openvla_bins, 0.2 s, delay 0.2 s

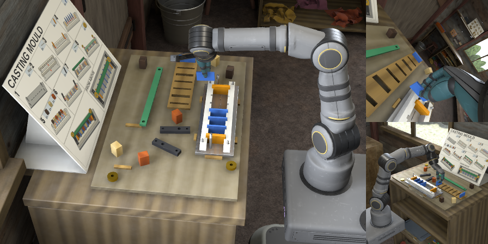R 64 -142 1622, 10 72 69, 11 -69 71, 0, tips 13 33 104, 20 47 105, 5 46 105. Base. Camera 1112, -1 -73 -69

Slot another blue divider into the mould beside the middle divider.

135 143 121 127 130 124 0 128 128 128 128 128 128 128 128 128 128 128 128
